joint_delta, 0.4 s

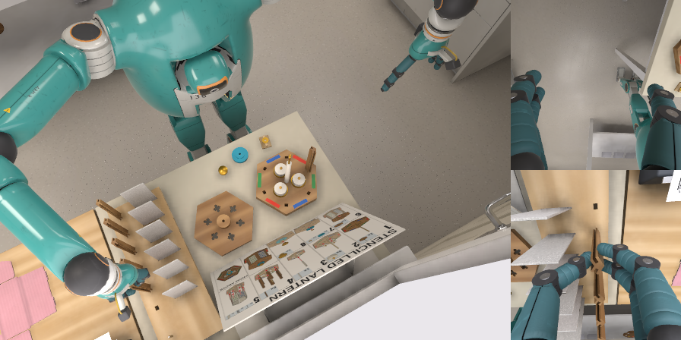R joints 105 75 -99 78 -71 80 -70, 530 -391 1000, 0 0 -100, 0 -100 0, 2, tips 0 -10 146, 12 10 146, -12 9 147. L joints 90 96 -63 97 -74 101 -65, 416 433 1107, 0 0 -100, 0 -100 0, 126, tips 0 75 145, 12 -74 147, -12 -74 147. Torso joints 476. Base. Camera 733 -149 1885, -33 15 -93, 47 88 -3

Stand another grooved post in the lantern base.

R531501510483506548510498t500516492i500488495m500486494 B500500500
